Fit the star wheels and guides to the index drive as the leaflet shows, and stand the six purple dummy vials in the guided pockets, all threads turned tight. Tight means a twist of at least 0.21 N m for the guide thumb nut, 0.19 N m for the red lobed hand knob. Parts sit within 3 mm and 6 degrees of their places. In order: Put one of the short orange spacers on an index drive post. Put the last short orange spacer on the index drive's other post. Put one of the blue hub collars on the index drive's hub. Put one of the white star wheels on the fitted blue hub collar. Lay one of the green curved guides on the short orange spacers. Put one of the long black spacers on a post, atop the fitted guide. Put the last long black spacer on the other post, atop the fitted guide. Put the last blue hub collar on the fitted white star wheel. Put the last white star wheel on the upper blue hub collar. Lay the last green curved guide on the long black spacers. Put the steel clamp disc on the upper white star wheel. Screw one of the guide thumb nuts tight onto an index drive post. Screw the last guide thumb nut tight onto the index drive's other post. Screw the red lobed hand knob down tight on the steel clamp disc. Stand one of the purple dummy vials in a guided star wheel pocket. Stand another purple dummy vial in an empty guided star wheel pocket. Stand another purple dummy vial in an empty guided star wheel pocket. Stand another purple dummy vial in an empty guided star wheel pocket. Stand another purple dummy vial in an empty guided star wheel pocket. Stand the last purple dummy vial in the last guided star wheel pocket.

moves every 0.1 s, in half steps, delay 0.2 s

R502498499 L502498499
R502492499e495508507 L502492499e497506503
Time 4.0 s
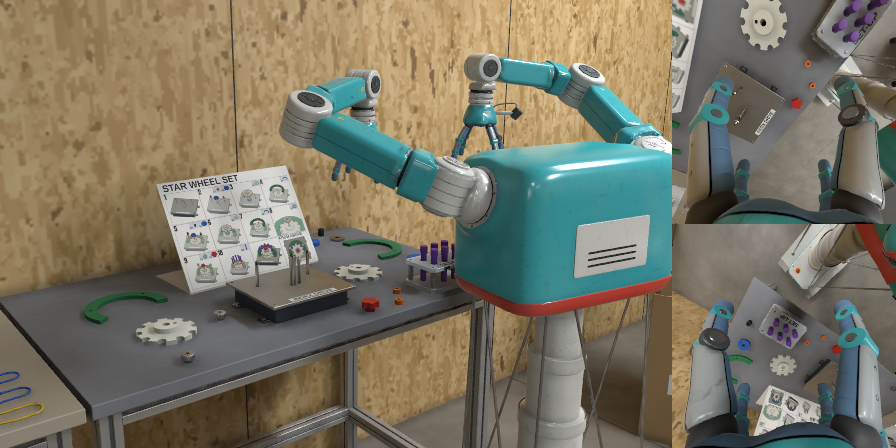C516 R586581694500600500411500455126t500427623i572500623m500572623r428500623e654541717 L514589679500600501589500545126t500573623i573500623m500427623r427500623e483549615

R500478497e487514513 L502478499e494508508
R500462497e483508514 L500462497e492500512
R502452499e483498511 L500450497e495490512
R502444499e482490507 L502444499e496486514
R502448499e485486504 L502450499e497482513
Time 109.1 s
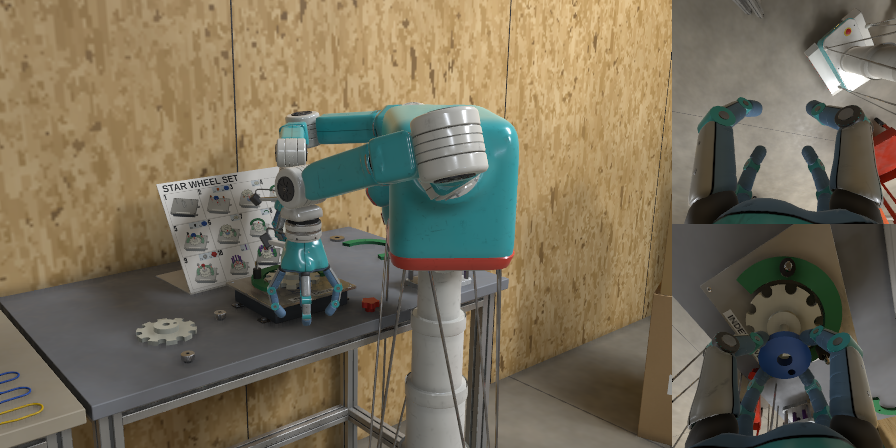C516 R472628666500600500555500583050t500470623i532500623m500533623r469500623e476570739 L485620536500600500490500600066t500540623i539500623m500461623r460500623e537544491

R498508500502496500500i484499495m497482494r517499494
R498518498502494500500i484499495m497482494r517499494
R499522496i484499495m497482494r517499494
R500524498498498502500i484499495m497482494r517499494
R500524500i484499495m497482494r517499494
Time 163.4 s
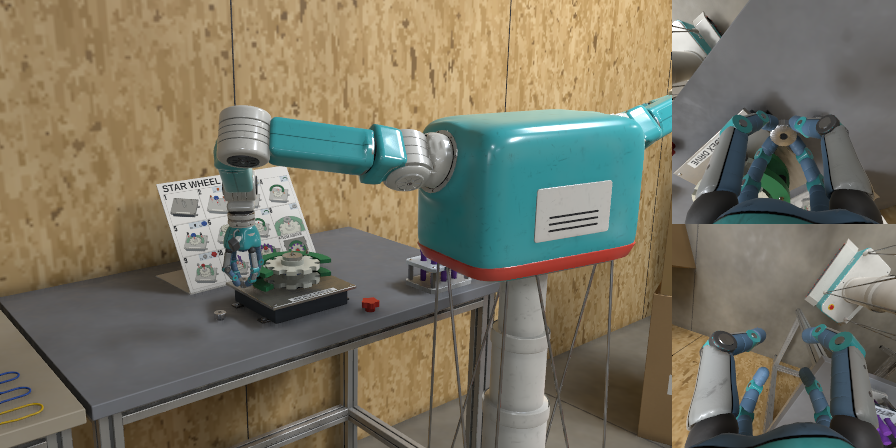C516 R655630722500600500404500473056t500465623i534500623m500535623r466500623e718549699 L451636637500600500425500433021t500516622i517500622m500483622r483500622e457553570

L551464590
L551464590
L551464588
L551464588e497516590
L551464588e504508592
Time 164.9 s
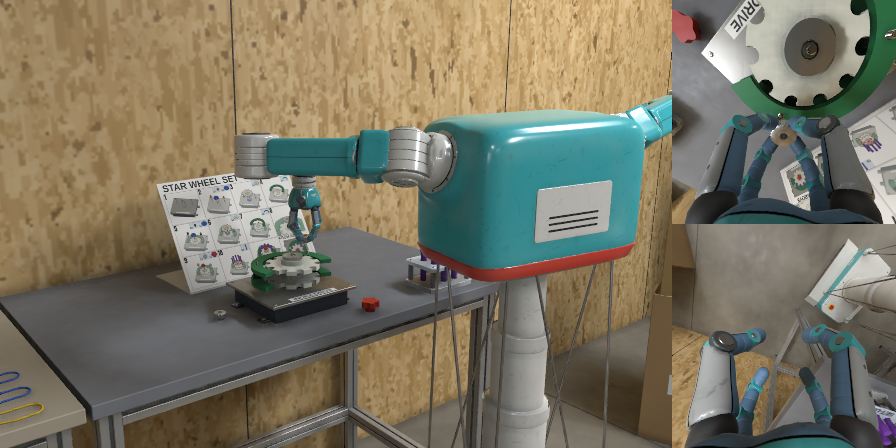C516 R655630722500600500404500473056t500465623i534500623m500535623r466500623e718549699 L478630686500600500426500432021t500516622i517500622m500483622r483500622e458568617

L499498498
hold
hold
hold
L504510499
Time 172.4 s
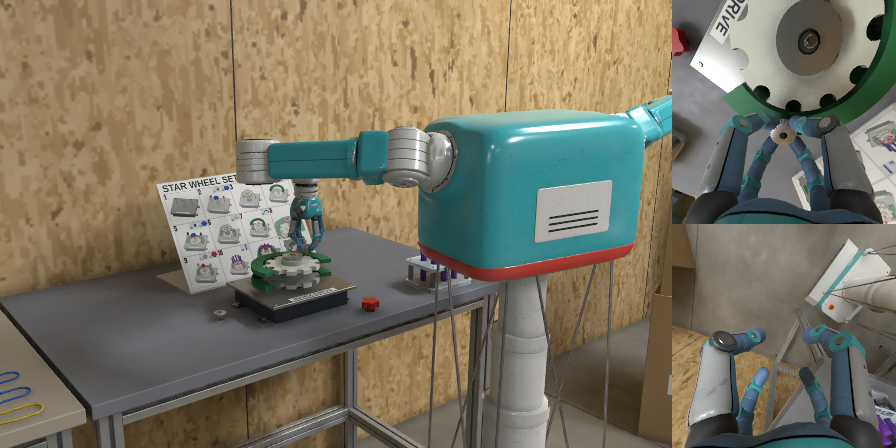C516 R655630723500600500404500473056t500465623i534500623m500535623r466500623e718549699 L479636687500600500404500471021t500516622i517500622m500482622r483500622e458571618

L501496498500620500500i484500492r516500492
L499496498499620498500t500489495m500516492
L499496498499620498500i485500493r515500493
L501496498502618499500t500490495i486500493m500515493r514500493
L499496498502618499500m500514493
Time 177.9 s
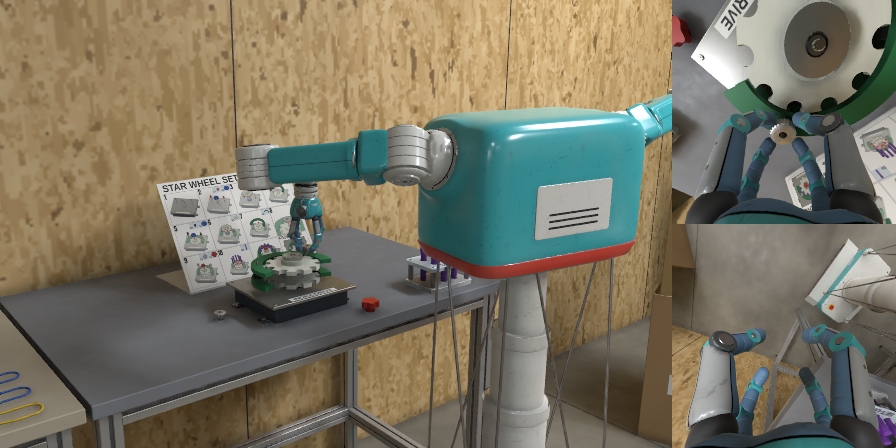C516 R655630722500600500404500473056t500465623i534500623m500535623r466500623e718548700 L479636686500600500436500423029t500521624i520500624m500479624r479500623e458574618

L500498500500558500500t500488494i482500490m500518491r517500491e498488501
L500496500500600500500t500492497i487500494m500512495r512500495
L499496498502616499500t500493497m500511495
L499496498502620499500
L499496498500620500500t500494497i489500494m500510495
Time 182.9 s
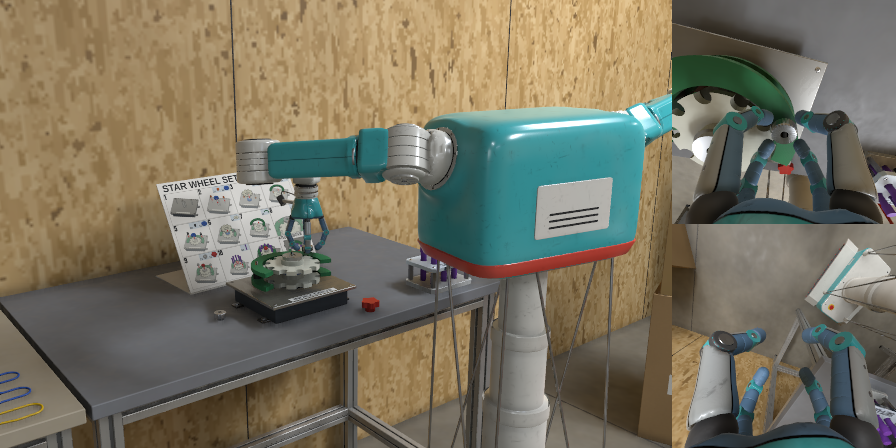C516 R655630723500600500404500473056t500465623i534500623m500535623r466500623e718548700 L479636687500600500469500595037t500525623i525500623m500475623r475500623e458572618

L500498500500382500500
L500498500501382502500
L501498498498382501500
L501496498500382500500
L500498500501382502500
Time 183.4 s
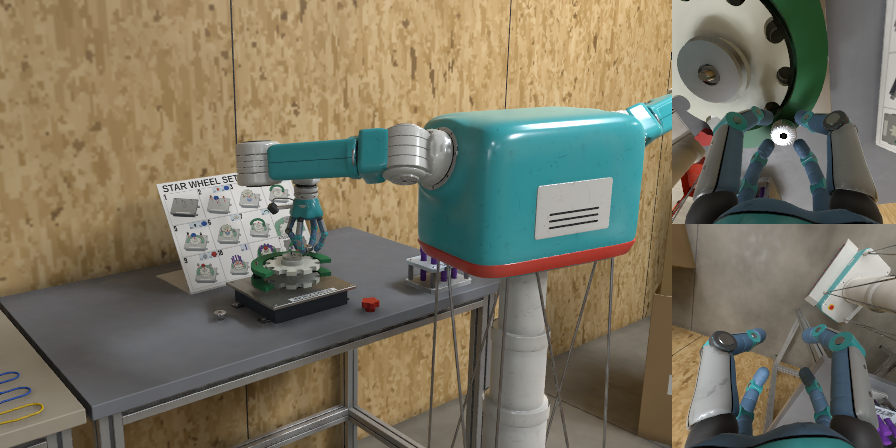C516 R655630722500600500404500473056t500465623i534500623m500535623r466500623e718548700 L479636686500600500400500504037t500525623i525500623m500475623r475500623e458573618

L500498500499382502500t500495500i495500500m500504500r505500500
L502498499498382501500
L501498498500406500500t500495500i495500500e500502500
L499498498500448500500t500497500i496500500m500504500r504500500
L499496498500508500500t500497499i496500499m500503499r504500499
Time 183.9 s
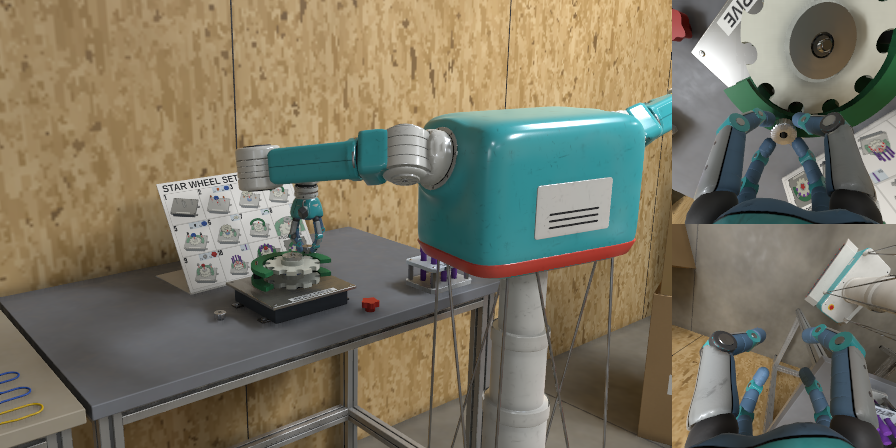C516 R655630722500600500404500473056t500465623i534500623m500535623r466500623e718548700 L479636687500600500437500422029t500520623i521500623m500478623r479500623e458574618

L500496500500570500500t500491496i486500494m500513495r514500494
L500498500502608499500t500490495i484500492m500515493r515500493
L502498499501618498500
L501496498499618498500i486500493m500512494r512500494
L501496498500618500500i487500494m500511495
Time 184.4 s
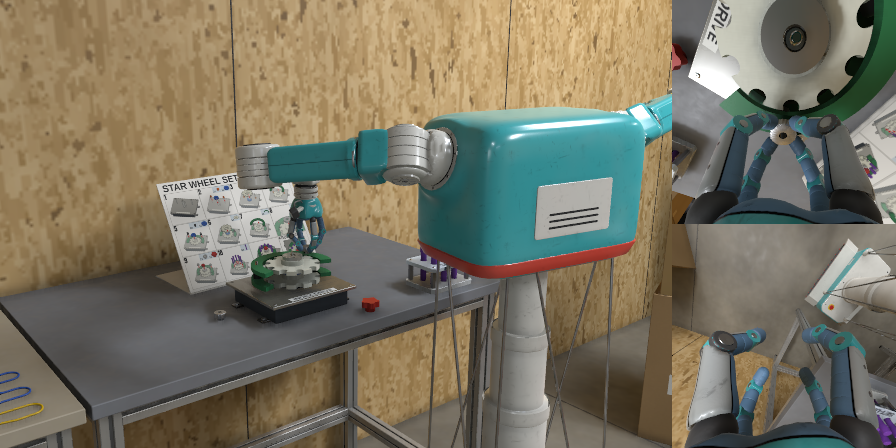C516 R655630722500600500404500473056t500465623i534500623m500535623r466500623e718548700 L479636687500600500401500483021t500517622i517500622m500482622r483500622e458574618

L501496498502620499500t500494497i489500494m500510495r510500495
L501496498502620499500
L501496498500620500500i489500495m500510496
L499496498500620500500t500492496i486500493m500512494r513500493
L499496498499618498500t500490495i483500492m500515493r516500492
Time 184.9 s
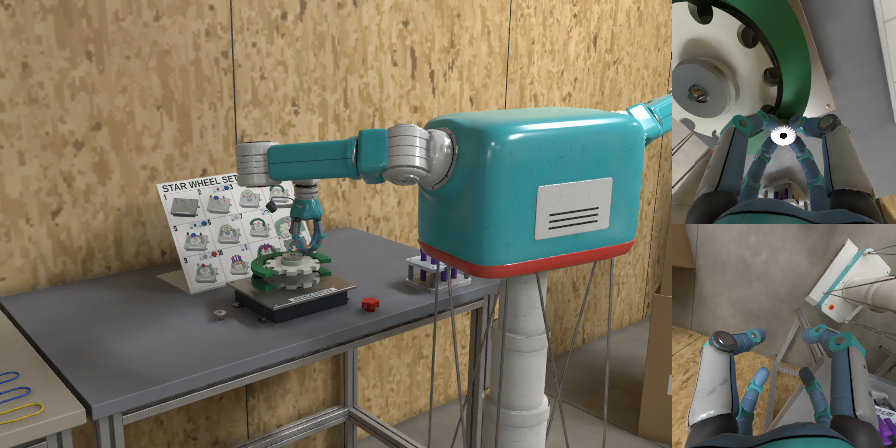C516 R655630723500600500404500473056t500465623i534500623m500535623r466500623e718548700 L479636687500600500433500574022t500517622i517500622m500482622r483500622e458572618

L499496496499618498500t500489495i482500491m500516492r517500491e498486499
L499496496502620499500t500488494i481500490m500517491r518500490
L499496496502620499500i482500490
L499496496500618500500t500489495r517500491
L499496496500618500500i483500491m500516492
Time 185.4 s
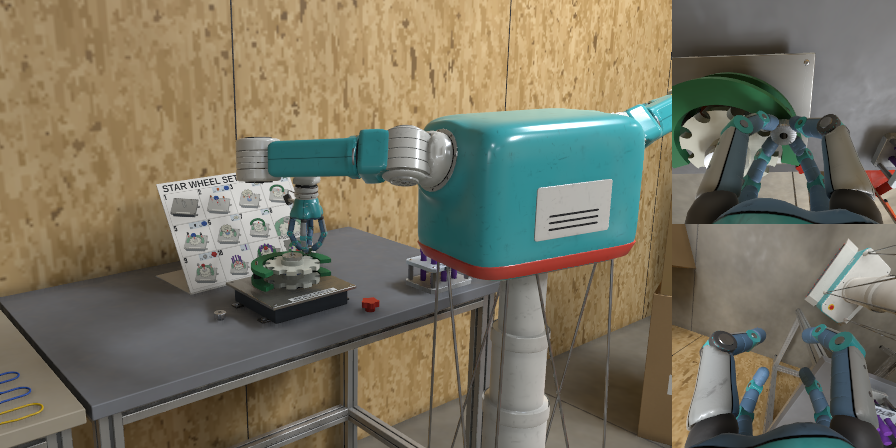C516 R655630723500600500404500473056t500465623i534500623m500535623r466500623e718548699 L480637687500600500537500593021t500517622i517500622m500482622r483500622e458570618

L499496498500620500500
L499496498499620498500t500490495m500515493r516500492
L499496498499620498500i484500492m500514493r515500492
L499496498502618499500t500491495i485500492
L499496498502618499500i485500493m500513494r514500493
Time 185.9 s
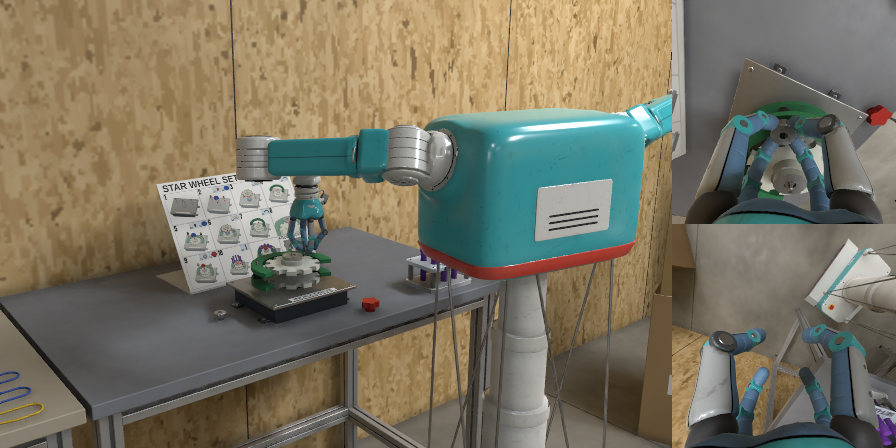C516 R655630723500600500404500473056t500465623i534500623m500535623r466500623e718548699 L480637687500600500600500496021t500517622i517500622m500482622r483500622e458570619

L499496498500620500500
L499496498500620500500i485501492m500514493
L499496498499620498500t500490495i484501491r515501492
L499496498499620498500t500495498i491500497m500508497r508500497e501490502
L499496498500618500500t500501500i500500501m500501500r500500501
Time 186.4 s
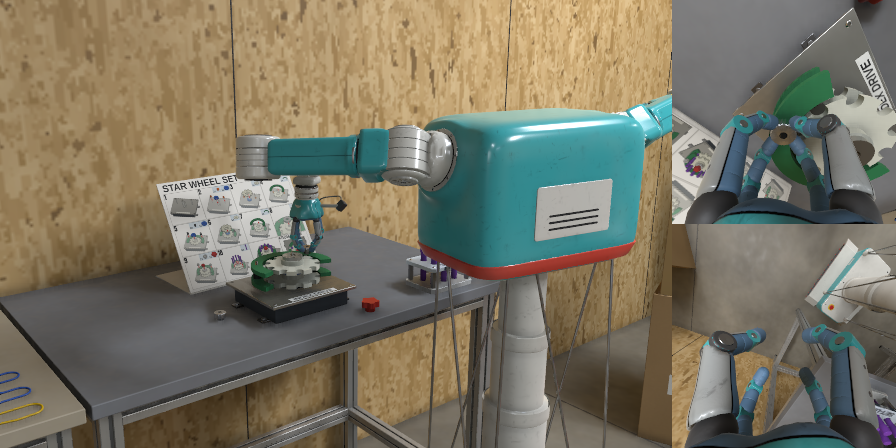C516 R655630723500600500404500473056t500465623i534500623m500535623r466500623e718549699 L480637686500600500550500414021t500517622i517500622m500482622r483500622e458569618

L500496500500592500500t500502500i501500500m500499500r498500500
L501498498500546500500t500503500i502500500m500497500r497500500
L501498498t500503500i503500499m500496500r496500499
Lt500503500
Li504500500r497500500
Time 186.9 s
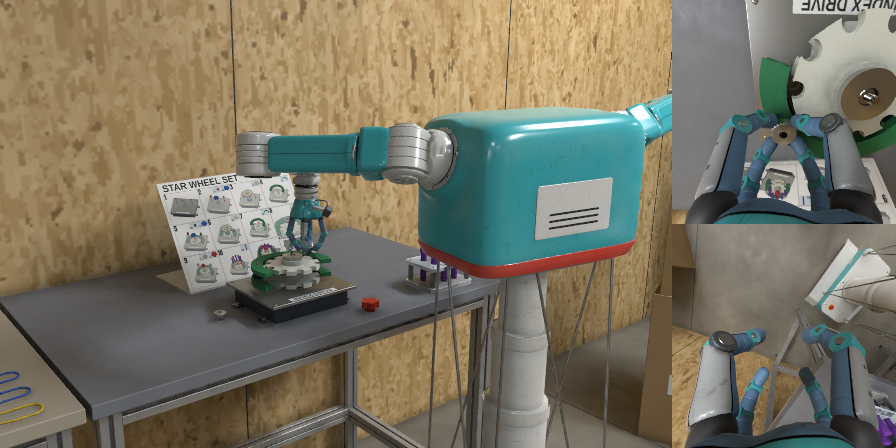C516 R655630722500600500404500473056t500465623i534500623m500535623r466500623e718548700 L479636686500600500488500401029t500521622i521500623m500479622r479500622e458568619

L502498499500494500500t500503500m500498500r497500500
L502498499500456500500t500503501r497500501
L500498500500410500500i502500501m500498501
L499496498500386500500i501500500
L501496498501382502500t500501500i501500500
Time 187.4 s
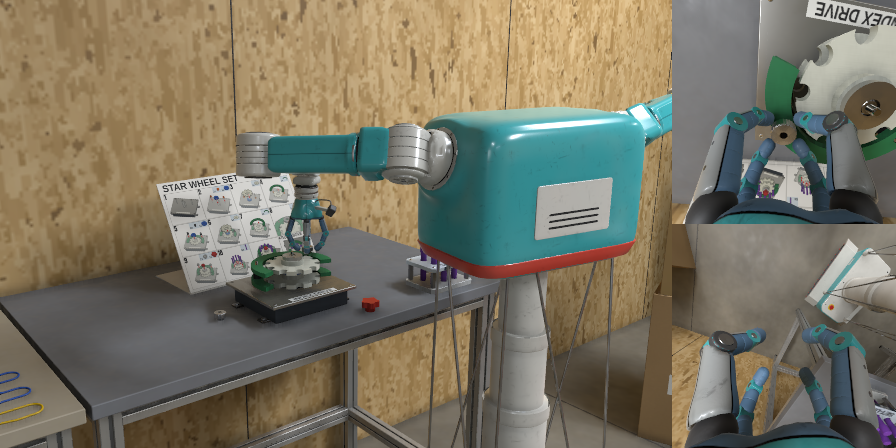C516 R655630722500600500404500473056t500465623i534500623m500535623r466500623e718548700 L479636687500600500532500405035t500524623i524500623m500476623r476500623e458568619

L499498498501382502500
L500498500500382500500
L500498500500382500500
L501498498498382501500e501498502
L501496498499382502500
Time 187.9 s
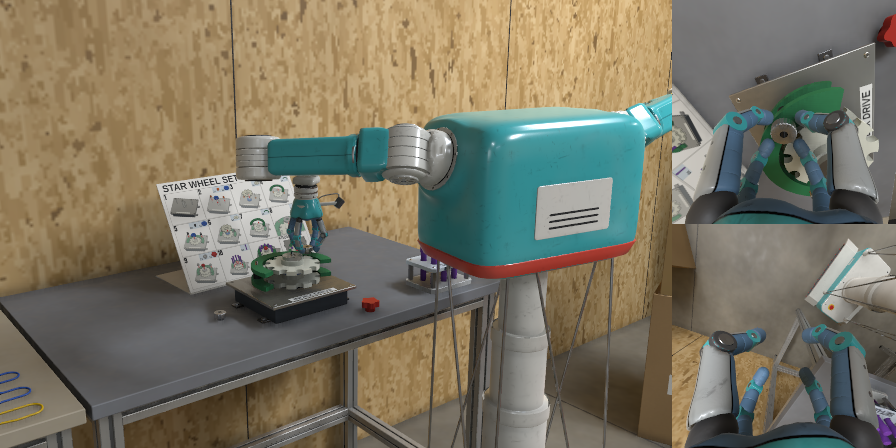C516 R655630723500600500404500473056t500465623i534500623m500535623r466500623e718548700 L479637686500600500599500487037t500525623i525500623m500475623r476500623e458570618

L500496500501382502500
L500498500501382502500
L499498498500380500500
L501498498500380500500
L501498498501382502500
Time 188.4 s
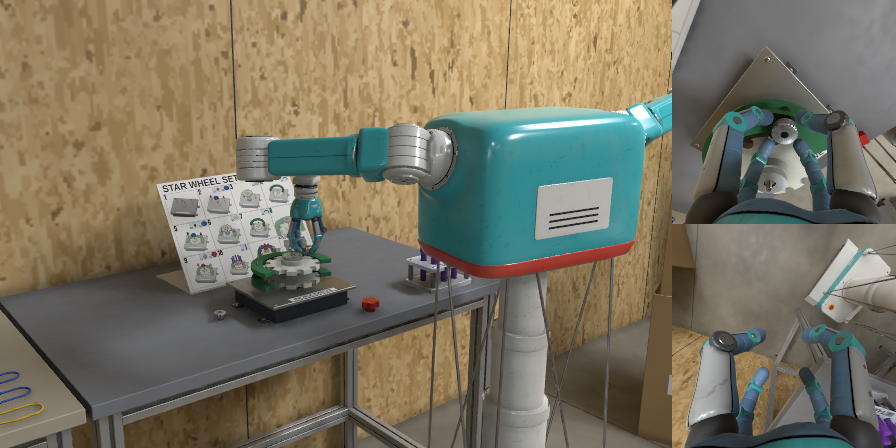C516 R655630722500600500404500473056t500465623i534500623m500535623r466500623e718548700 L479636687500600500565500576037t500525623i525500623m500475623r476500623e458570618

L502496499499382502500
L500496500498382501500
L500498500500382500500
L499498498501382502500e501500502
L499498498501382502500
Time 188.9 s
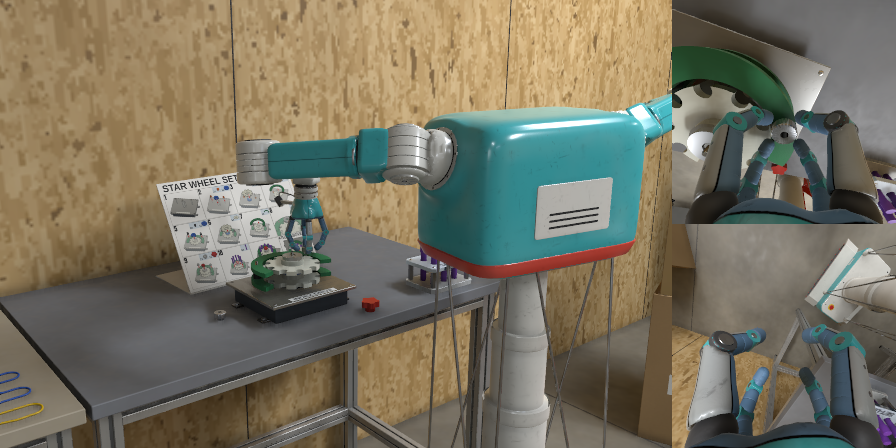C516 R655630723500600500404500473056t500465623i534500623m500535623r466500623e718548700 L479636687500600500461500592037t500525623i525500623m500475623r476500623e458572618

L500496500501382502500
L501498498498382501500
L501498498498382501500
L502498499500380500500
L500496500501380502500t500497500i497500500m500504500r503500500
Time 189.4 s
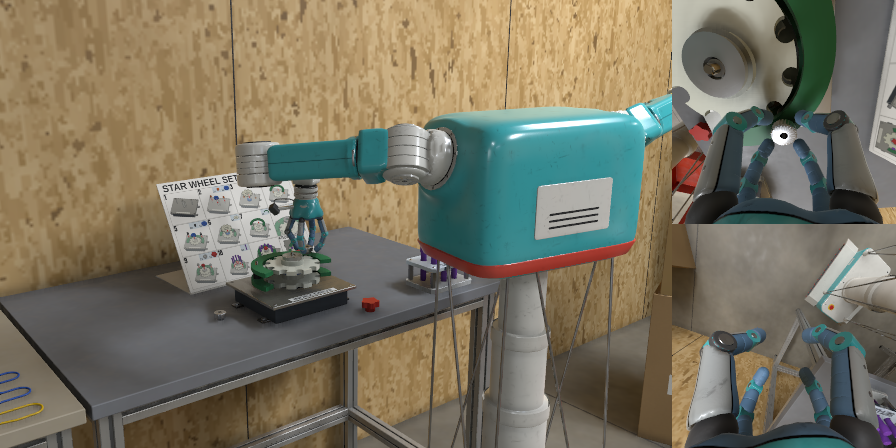C516 R655630722500600500404500473056t500465623i534500623m500535623r466500623e718548700 L479636686500600500400500495037t500525623i525500623m500475623r476500623e458573618

L499496498499382502500t500496500i495500500m500506500r504500500
L501498498500388500500t500496500r504500500e500502500
L502498499500422500500t500496500i495500500m500505500r504500500
L500498500500470500500t500496500i496500500r504500500
L500498500500534500500t500498499i495500498m500506497r504500498
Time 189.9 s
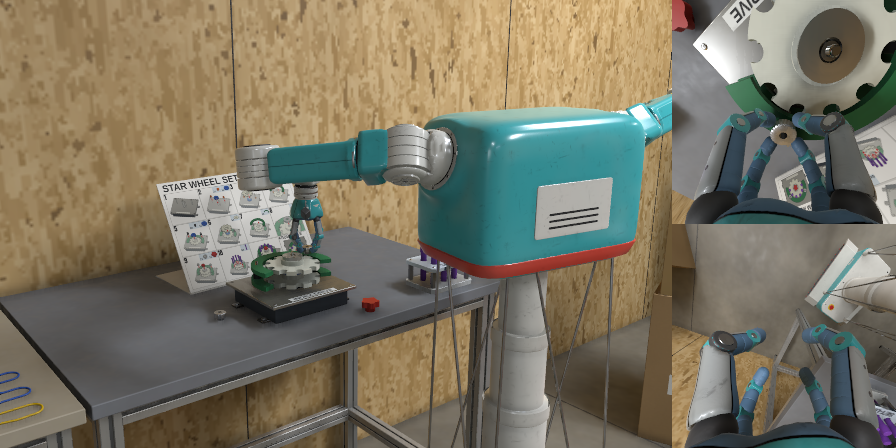C516 R655630722500600500404500473056t500465623i534500623m500535623r466500623e718548700 L479636686500600500440500420027t500521623i520500623m500480624r479500623e458574618

L499498498500586500500t500491495i485500492m500517491r515500493
L499498498500610500500t500487493i479500488m500522487r519500489
L499496498502614499500t500486492i478500487m500523486r520500488
L499496498501616498500t500482489i472500481m500529480r526500482
L499496498500616500500t500479487i468500477m500533476r530500478
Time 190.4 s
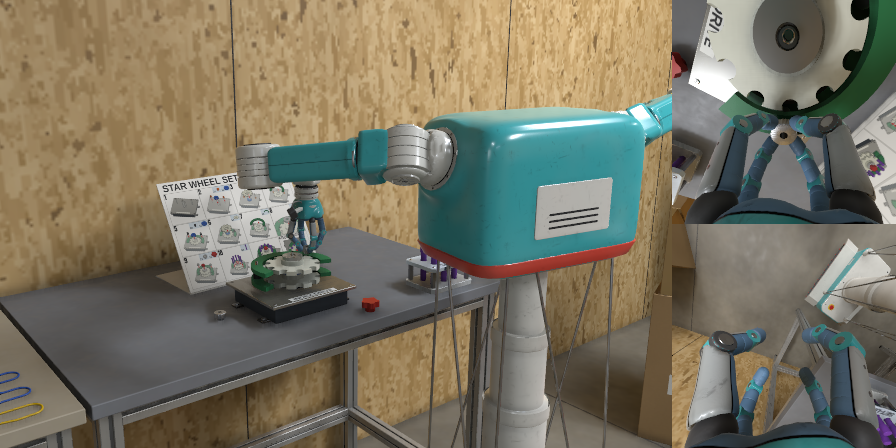C516 R655630723500600500404500473056t500465623i534500623m500535623r466500623e718548700 L480637687500600500401500489020t500517621i517500622m500483622r483500621e458574618

L499494498500616500500t500478486i467500475m500535473r532500476
L499494498500616500500t500477485i466500474m500535472r533500475
L499494498502616499500
L499494498502616499500t500478485i467500474
L499494498499614498500m500534473
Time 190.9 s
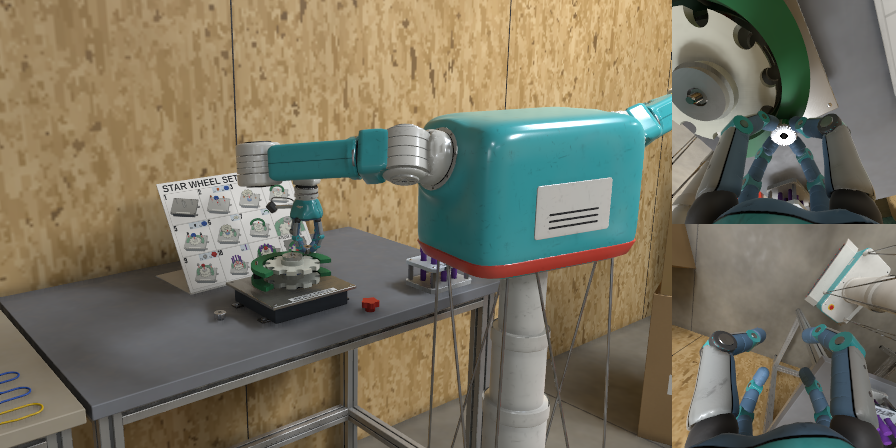C516 R655630723500600500404500473056t500465623i534500623m500535623r466500623e718548700 L480637687500600500444500583019t500516621i516500621m500484622r484500621e458573618

L499494498499614498500
L499494498502616499500e498486499
L499494498502616499500i466500474m500535472
L499494498500616500500
L499494498499616498500
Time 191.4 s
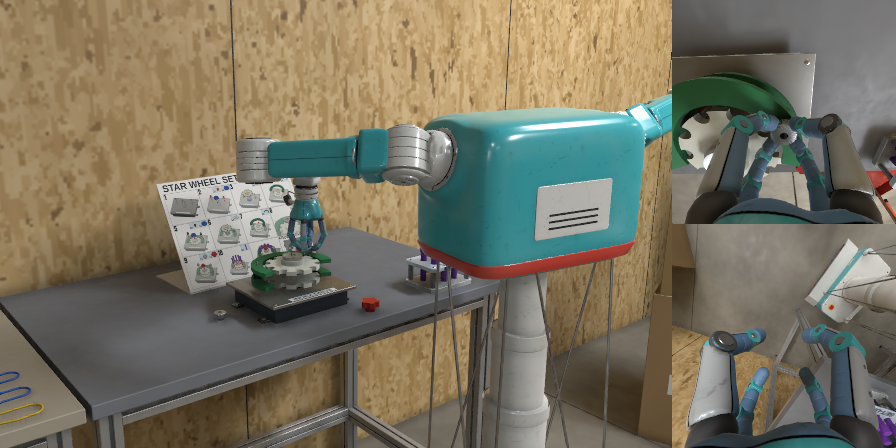C516 R655630723500600500404500473056t500465623i534500623m500535623r466500623e718549699 L480637687500600500537500593019t500516621i516500621m500484622r484500621e458571619

L499494498501616498500
L499494498501616498500
L499494498502616499500
L499494498500616500500
L499494498500616500500
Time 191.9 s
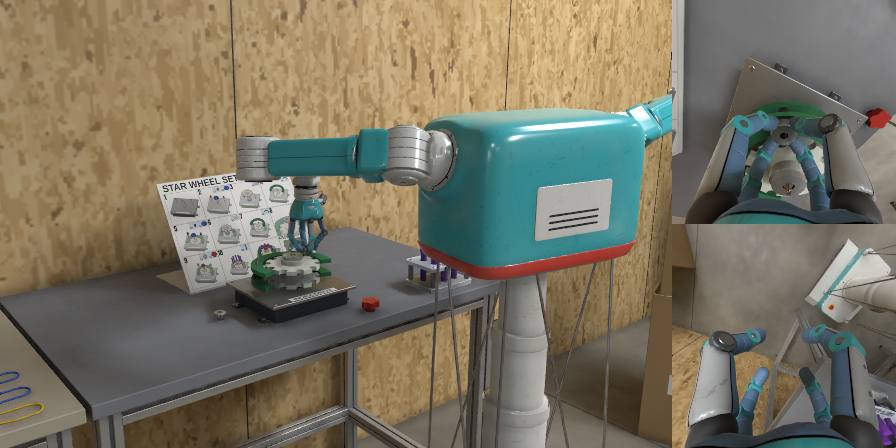C516 R655630723500600500404500473056t500465623i534500623m500535623r466500623e718548699 L480637687500600500599500511019t500516621i516500621m500484622r484500621e458570618

L499494498500616500500
L501494498499616498500
L501494498499612498500
L501494498500574500500
L501494498500530500500
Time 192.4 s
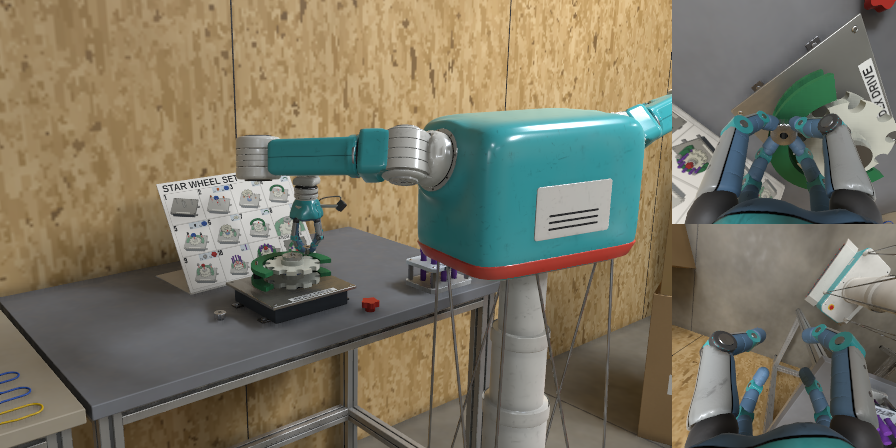C516 R655630723500600500404500473056t500465623i534500623m500535623r466500623e718548699 L479637687500600500558500419019t500516621i517500621m500484622r484500621e458570619

hold
hold
L501494498500538500500
L501494498500574500500e501490502
L501494498500588500500
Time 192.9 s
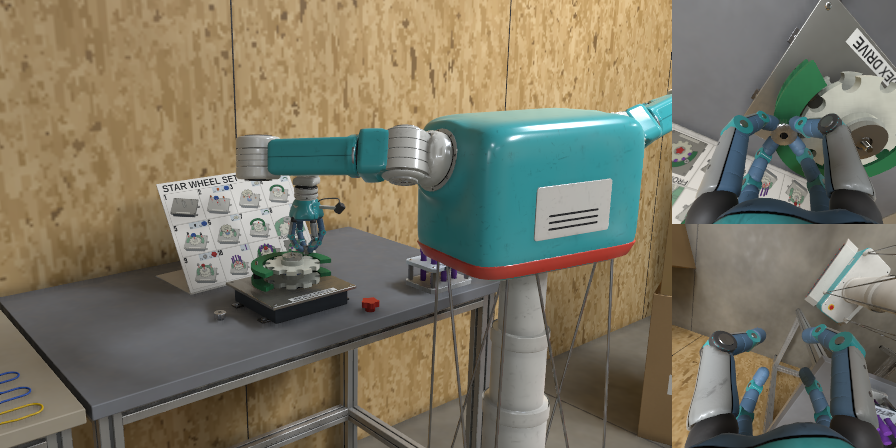C516 R655630723500600500404500473056t500465623i534500623m500535623r466500623e718548699 L479637687500600500533500406019t500517621i517500621m500484622r484500621e458569619

L501494498500582500500
L501494498500554500500
L501494498500524500500t500476484i465500472m500536471r534500473
hold
hold
